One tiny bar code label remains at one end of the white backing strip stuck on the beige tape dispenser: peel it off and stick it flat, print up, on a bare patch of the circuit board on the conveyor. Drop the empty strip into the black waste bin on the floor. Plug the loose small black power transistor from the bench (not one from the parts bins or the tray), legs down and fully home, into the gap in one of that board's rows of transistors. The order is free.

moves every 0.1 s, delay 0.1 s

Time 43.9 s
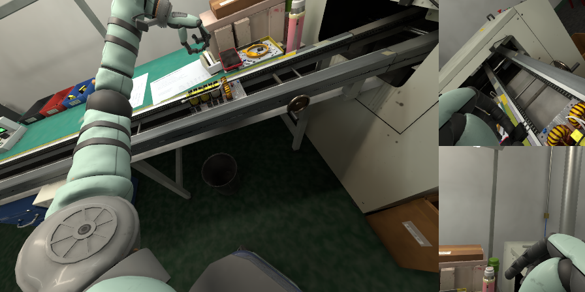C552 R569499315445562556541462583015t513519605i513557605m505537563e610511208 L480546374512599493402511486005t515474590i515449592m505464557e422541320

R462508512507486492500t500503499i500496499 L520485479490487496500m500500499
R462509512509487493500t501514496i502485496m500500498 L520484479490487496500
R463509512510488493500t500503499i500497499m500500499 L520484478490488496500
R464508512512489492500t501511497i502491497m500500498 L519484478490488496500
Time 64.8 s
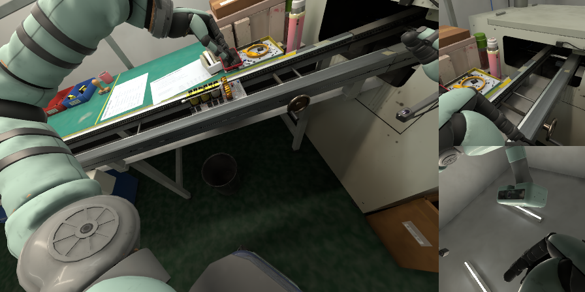C552 R562536306435453559466448422009t513524604i513555605m506536562e601571227 L495535334554579471465490407000t513469605i514457605m506463553e396515294

L474496511505486510500
L479499509504486511500
R500498498 L482502508503486511500
L484505507503487512500
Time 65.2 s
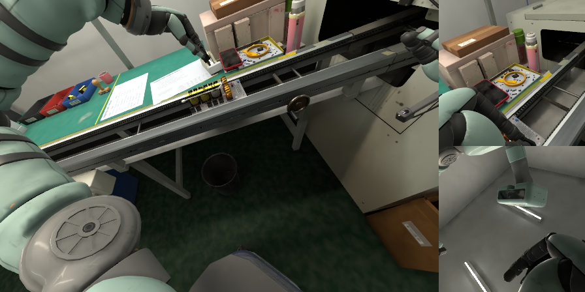C552 R562536306435453559466448422009t513524604i513555605m506536562e601571227 L485534340547587486484492402000t514469605i514457605m506462552e395513290

L485508505502488513500
L487512504502488514500
L488516503502489514500
L488521503502490514500
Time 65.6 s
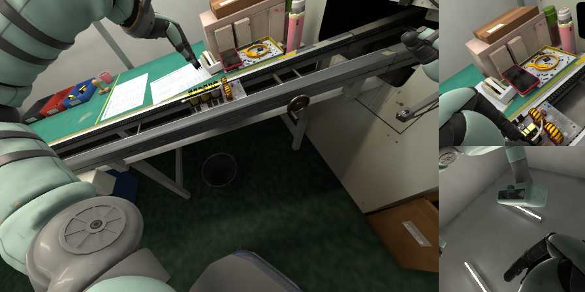C552 R562536306435453560466448422009t513524604i513555605m506536562e601571227 L478538343531595496505495400000t514469605i514457605m506462552e397515295

L489526501502491515500
L489531499501492516500
L491534499501494516500
L494531503501497510500
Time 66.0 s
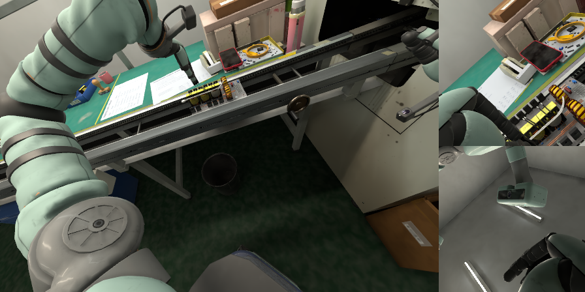C552 R562536306435453560466448422009t513524604i513555605m506536562e601571227 L472552345507600502521501402000t514469605i514457605m506462552e402527306

L496524506
L497513504500500501500
L499503500
L500499499
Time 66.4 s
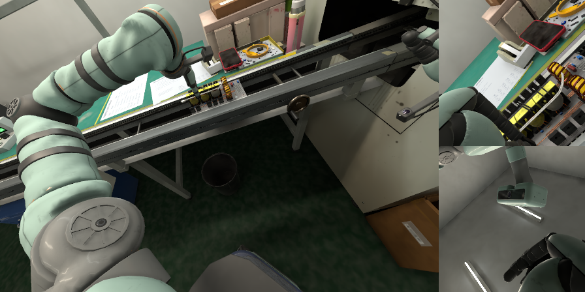C552 R562536306435453560466448422009t513524604i513555605m506536562e601571227 L470561347500600503522503403000t514469605i514457605m506462552e402529306

hold
hold
L499508502
L499517504
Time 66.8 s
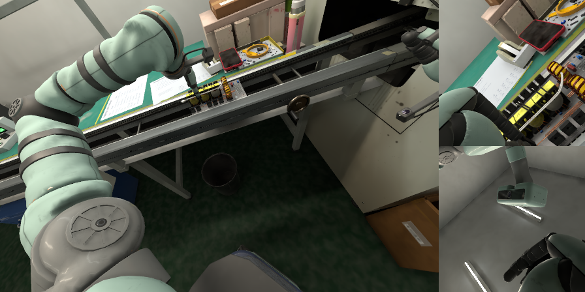C552 R562536306435453559466448422009t513524604i513555605m506536562e601571227 L470563348500600503522503403000t514469605i514457605m506462552e402529306

L499516503t501488496i501505497
L499511501
L500508500
L500506499
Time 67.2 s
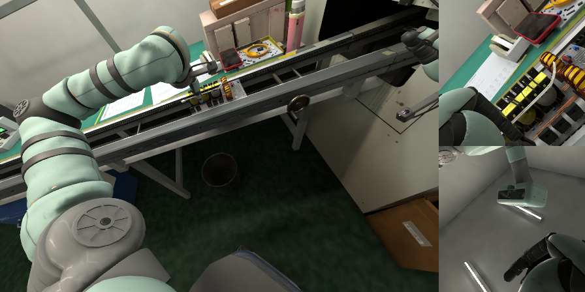C552 R562536306435453559466448422009t513524604i513555605m506536562e601571227 L470570349500600503522503403000t514469605i514457605m506462552e402531307

L499505499
L499504499
L500502499
hold
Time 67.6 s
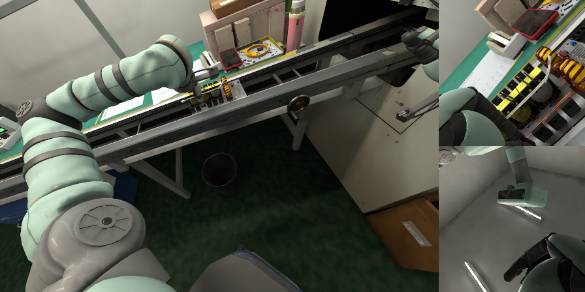C552 R562536306435453560466448422009t513524604i513555605m506536562e601571227 L470572349500600503522503403000t514469605i514457605m506462552e402531306

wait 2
L499499499
L499501499
L499501499
L499501499
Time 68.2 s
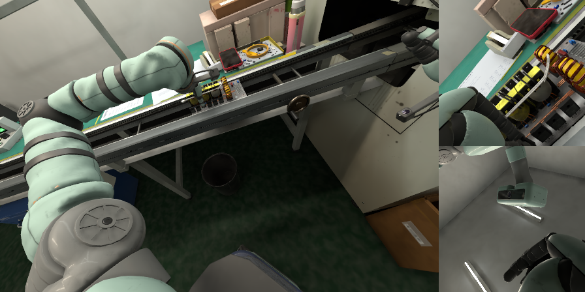C552 R562536306435453559466448422009t513524604i513555605m506536562e601571227 L470573349500600503522503403000t514469605i514457605m506462552e402532307

L500501499
L500501499
hold
L499499498
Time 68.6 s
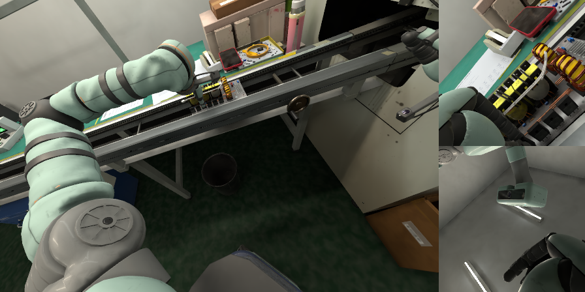C552 R562536306435453560466448422009t513524604i513555605m506536562e601571227 L470574349500600503522503403000t514469605i514457605m506462552e402532307

hold
hold
hold
L500499499
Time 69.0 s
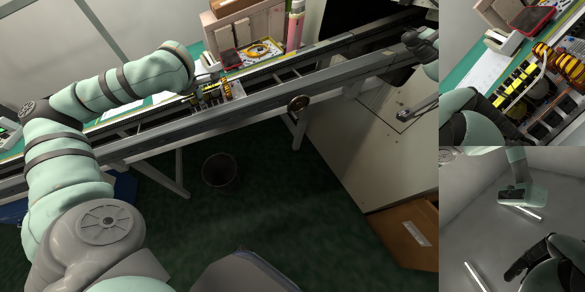C552 R562536306435453559466448422009t513524604i513555605m506536562e601571227 L470574349500600503522503403000t514469605i514457605m506462552e402532307

L500500499
hold
L499500499
L499500499
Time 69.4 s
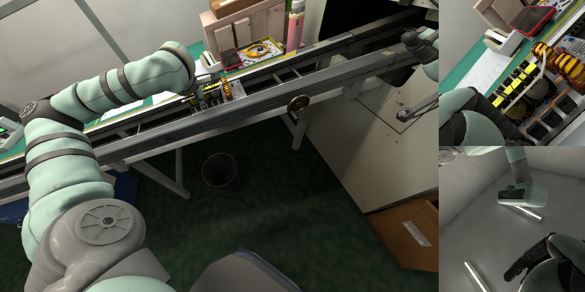C552 R562536306435453559466448422009t513524604i513555605m506536562e601571227 L470575350500600503522503402000t514469605i514457605m506462552e402532307

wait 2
L499500499
L499501499
hold
L500502499
hold
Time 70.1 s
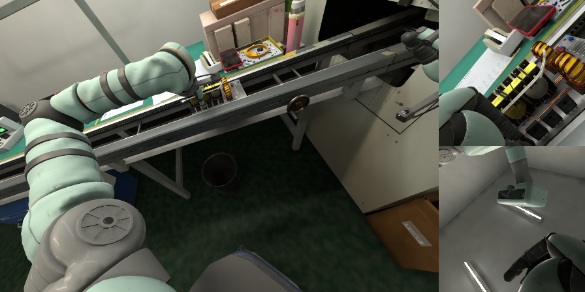C552 R562536306435453559466448422009t513524604i513555605m506536562e601571227 L470575350500600503522503403000t514469605i514457605m506462552e402533307

hold
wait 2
L499499499t500494498i500503499
Lt501500500i500499500
L499499499t500501500
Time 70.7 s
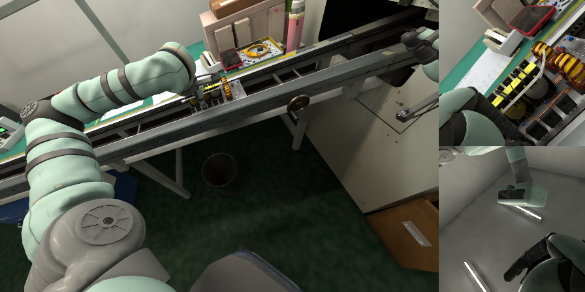C552 R562537306435453560466448422009t513524604i513555605m506536562e601571227 L470575350500600503522503402000t513469605i514456606m506462552e402533307

L499499498t500501500i500498501
Lt500502500i500497501
Lt500502500i499496501
Lt500506499i499490499m500501504
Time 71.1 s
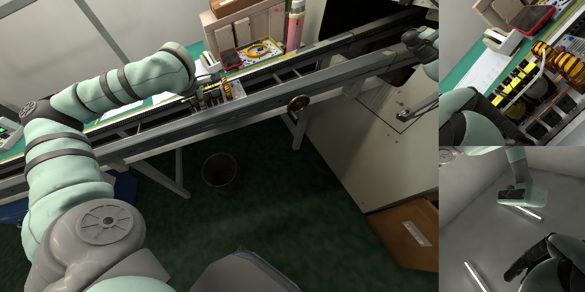C552 R562536306435453559466448422009t513524604i513555605m506536562e601571227 L470575349500600503522503403001t513472605i514455606m506462552e402532307

Lt500503500i499492499m500502506
L500497499t499501500i499495499m500501507
L500483499t499498500m500500504
L499467499m500499503
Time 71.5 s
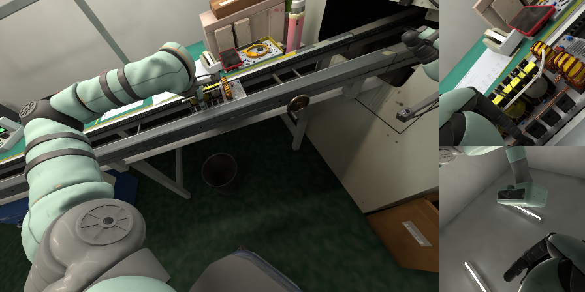C552 R562536306435453559466448422009t513524604i513555605m506536562e601571227 L470572349500600503522503402006t513475605i513448605m506464559e402532307

L499458497t500499500i500499500m500500502
L500457496
L500471496m499500502
L500489498
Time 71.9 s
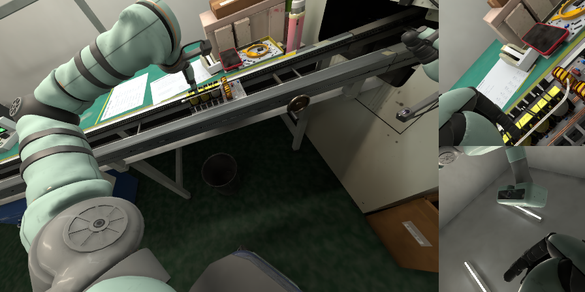C552 R562536306435453559466448422009t513524604i513555605m506536562e601571227 L470557349500600503522503402006t513474605i513447605m506463561e403529307

Lm500500501
Li500501500
hold
Lt500502501i499497501
Lt500512502i499485502
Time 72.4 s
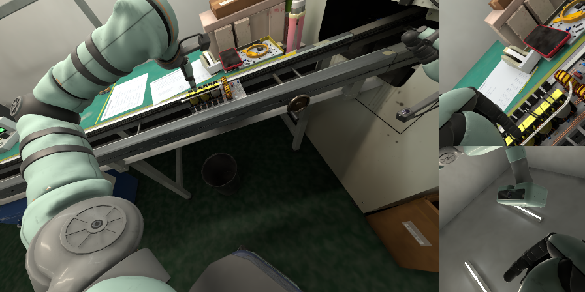C552 R562536306435453559466448422009t513524604i513555605m506536562e601571227 L470556348500600503522503403006t512474605i513447606m506463562e403528307

Lt500525501i499473501
Lt500532498i500469497
Lt500526497i501477496
hold
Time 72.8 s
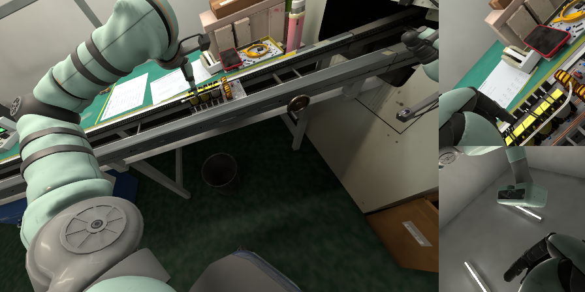C552 R562536306435453559466448422009t513524604i513555605m506536562e601571227 L470556348500600503522503403051t512504605i512417606m506463562e403528307

hold
hold
L500497508501507499500t500496501i500502501
L501496517502515499500t501492500i500507499
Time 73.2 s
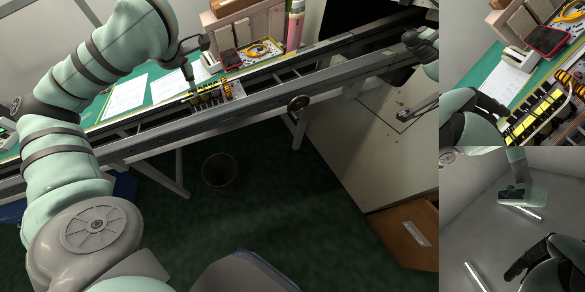C552 R562536306435453559466448422009t513524604i513555605m506536562e601571227 L470556350501600503518503402058t512509604i513414605m506463562e402528306

L500495520503518499500t501488496i500512492
L501495520503519499500t500487489i500511489
L501495521503519498500t499489487i500510487e496500496
L500495521503519498500t500490490i501509493e497506499
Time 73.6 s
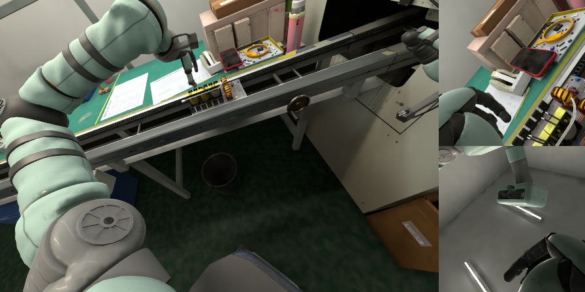C552 R562536306435453560466448422009t513524604i513555605m506536562e601571227 L471555360504600506490506401034t513493596i513429595m506463562e400526303

L500496520503519499500t501490495i501510497e499512503
L500497520503518498500t501490498i501509499e501522508
L500496520503518498500t501489499i501512500
L500497520503518499500t501491500i501505500
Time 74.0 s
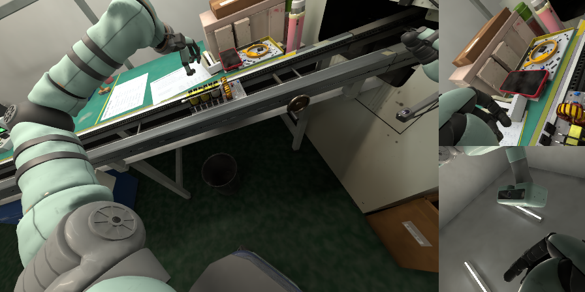C552 R562537306435453560466448422009t513524604i513555605m506536562e601571227 L472554370508599508462510408017t514482591i514441592m506463562e400533305

L501498520503518499500t501494500i501505500
L501500521503518499500t500496500i500504500
L501502523503518499500t500501500i500504499
L501503524504519499500t500495496i502512494m500500498
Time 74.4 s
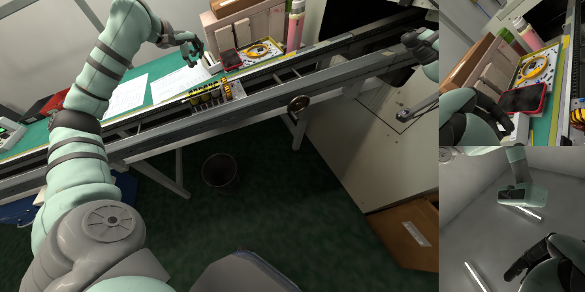C552 R562537306435453560466448422009t513524604i513555605m506536562e601571227 L473555380512599508439514422007t514475591i515447592m506463562e405544311

L501504524504519499500t500500499i500501500m500500501
L502505525503518499500t500496498i500504499m499500500
L502505525503518499500t500500502i499495503m500500501
L502504524503517500500
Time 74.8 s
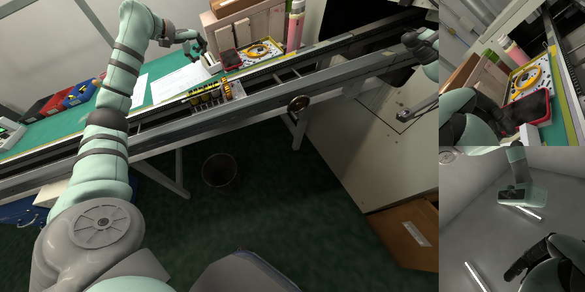C552 R562537306435453560466448422009t513524604i513555605m506536562e601571226 L474557392517598508420518443002t515473589i515451590m505464562e418551318

L501505523503516500500
L501507520503515499500
L501510510503509500500i500499500
L500511501
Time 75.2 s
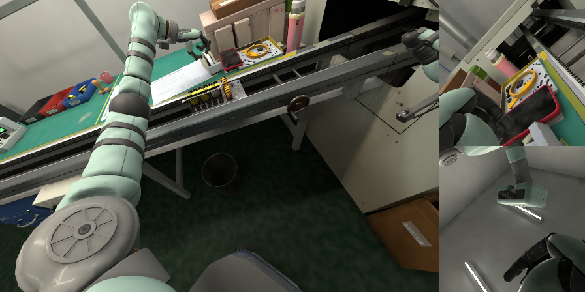C552 R562537306435453560466448422009t513524604i513555605m506536562e601571226 L475561400520598507410521461005t515473591i515448592m506463562e431548323

L499507498
L499501498
L500498498500500500500
hold
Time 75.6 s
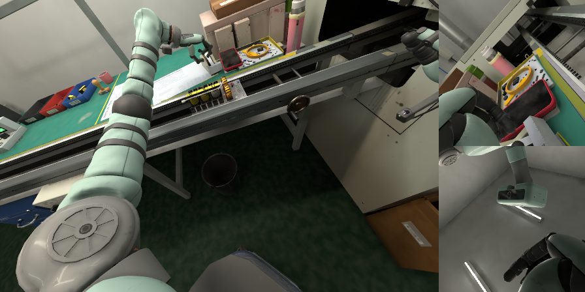C552 R562537306435453560466448422009t513524604i513555605m506536562e601571226 L475564401519598508410521462005t514473591i515448592m506463562e432549323

hold
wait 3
L500498497
hold
hold
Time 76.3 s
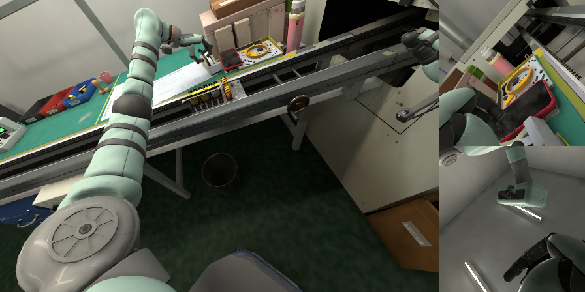C552 R562537306435453559466448422009t513524604i513555605m506536562e601571226 L474564401519598508410521462005t514473591i515448592m506463562e432549323

L503505497
L507512498500499500500
L507512498
L504508498
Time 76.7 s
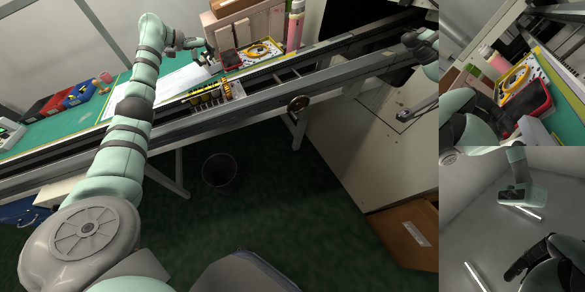C552 R562537306435453560466448422009t513524604i513555605m506536562e601571226 L477568401519598508410521461005t514473591i515448592m506463562e432552323

L502505498
L501503497
L500502497
L500502498
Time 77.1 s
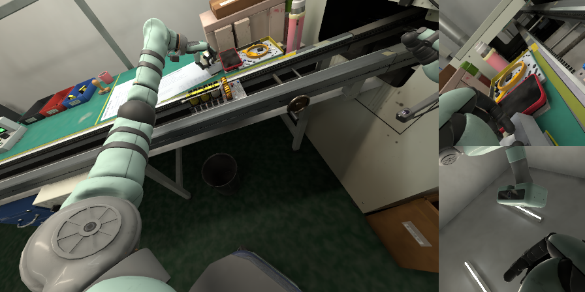C552 R562537306435453559466448422009t513524604i513555605m506536562e601571226 L477571401519598508410521461005t514473591i515448592m506463562e432554322

L500502498
Lt500501500
hold
hold
Lt501502502
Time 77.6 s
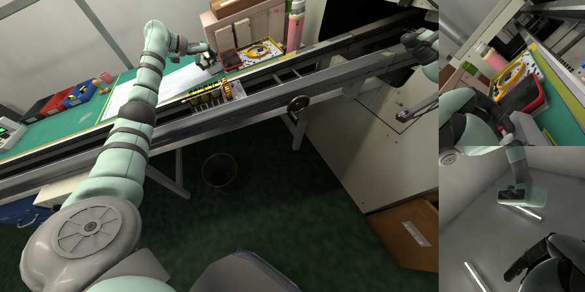C552 R562537306435453560466448422009t513524604i513555605m506536562e601571227 L477571401519598508410521461004t514472589i515448592m506463562e432554323

hold
Lt501502502
L501498499t501503502
L501496499
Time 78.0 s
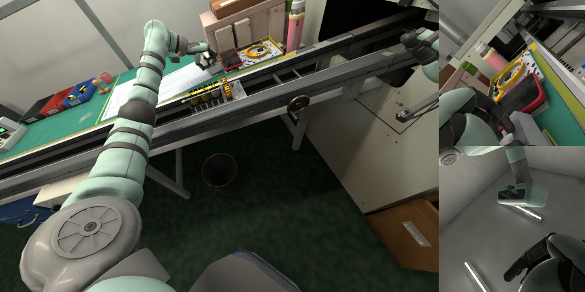C552 R562537306435453560466448422009t513524604i513555605m506536562e601571227 L477571401519598508410521461005t515473590i515448592m506463562e432554323

L502496498
L502497498
L502500498t500501501
L501502498
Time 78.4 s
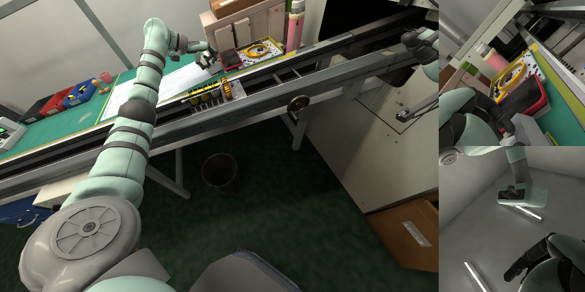C552 R562537306435453559466448422009t513524604i513555605m506536562e601571227 L478571401519598508410521461007t515475591i515448592m506463562e432554323

L500503498t500500501
L501504498t500500501
L501503499
hold
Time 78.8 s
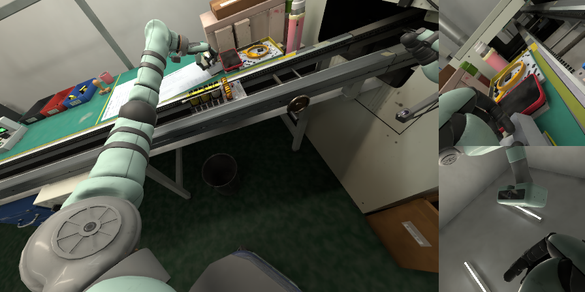C552 R563537306435453560466448422009t513524604i513555605m506536562e601572227 L478571401519598508410521462005t514474590i515448592m506463562e433554323

hold
hold
L501500499
L501497499
L502497499
